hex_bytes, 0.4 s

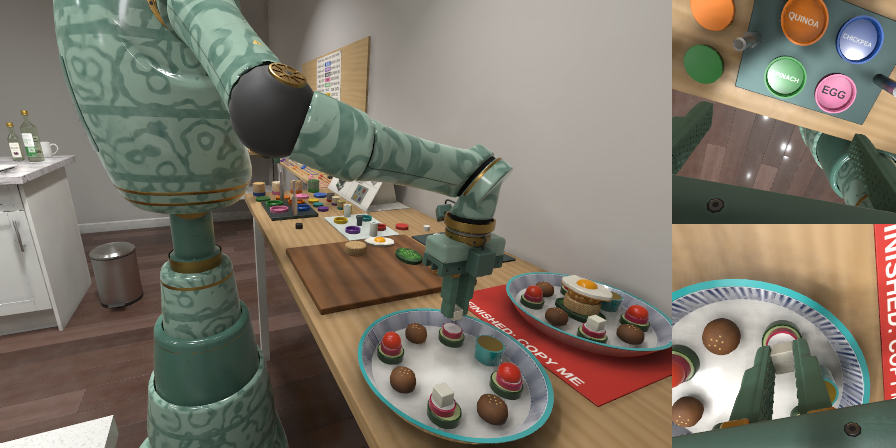R 196 292 466, -1 100 1, 94 1 34, 17. L -230 165 1241, 0 100 0, 44 0 -90, 110. Base. Camera 357, 1 32 95, 100 -2 0

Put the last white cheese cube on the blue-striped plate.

7CF8048A580680F7DFE2B800800800800800800000800800800
